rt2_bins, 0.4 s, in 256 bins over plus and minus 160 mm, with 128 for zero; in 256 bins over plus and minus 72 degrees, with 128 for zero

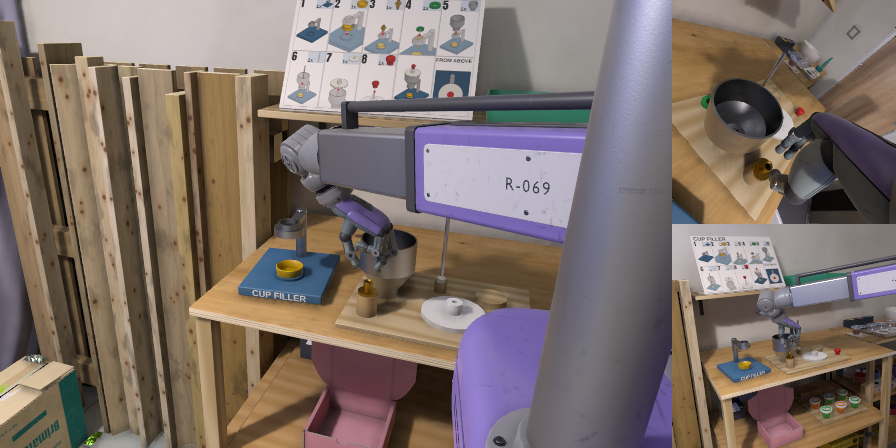R 551 339 914, 0 0 -100, 9 -100 0, 23, tips 16 29 121, 23 67 123, 6 67 122, -9 31 78, -18 32 70. Camera -269 268 1300, 92 15 -36, 17 -99 3

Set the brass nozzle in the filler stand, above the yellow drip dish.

0 127 128 127 128 128 128 180 128 128 128 128 128 128 128 128 128 128 128 129 128 128 128
